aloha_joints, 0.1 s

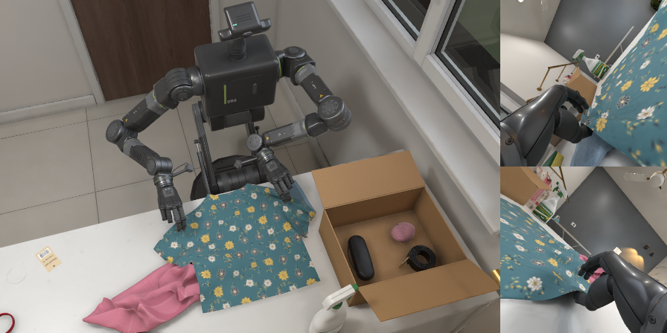R joints -3 51 5 127 -163 40 -148, 500 -345 35, 63 -3 -77, 77 11 63, 31, tips 15 24 124, 24 70 125, 6 70 125, -10 41 65, -22 39 59. L joints 103 8 -122 118 18 -111 113, 497 39 38, 63 30 -72, -76 6 -64, 31, tips 15 -24 125, 23 -70 125, 6 -70 125, -10 -41 65, -22 -39 59. Torso joints 228. Camera 1321 -344 1401, -58 18 -80, 29 96 0
[1.791, 0.139, -2.128, 2.061, 0.320, -1.944, 1.972, 0.32, 0.015, -0.024, 0.125, 0.023, -0.070, 0.125, 0.006, -0.070, 0.125, -0.010, -0.041, 0.065, -0.022, -0.039, 0.059, -0.045, 0.898, 0.086, 2.218, -2.848, 0.695, -2.586, 0.32, 0.015, 0.024, 0.124, 0.024, 0.070, 0.125, 0.006, 0.070, 0.125, -0.010, 0.041, 0.065, -0.022, 0.039, 0.059, 0.228]

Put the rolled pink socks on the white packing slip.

[1.794, 0.152, -2.138, 2.127, 0.321, -1.992, 1.996, 0.34, 0.015, -0.022, 0.125, 0.024, -0.070, 0.125, 0.006, -0.071, 0.125, -0.010, -0.040, 0.066, -0.021, -0.039, 0.060, -0.161, 0.924, 0.186, 2.256, -2.821, 0.664, -2.578, 0.34, 0.015, 0.023, 0.124, 0.024, 0.071, 0.125, 0.006, 0.071, 0.125, -0.010, 0.040, 0.066, -0.021, 0.040, 0.059, 0.230]
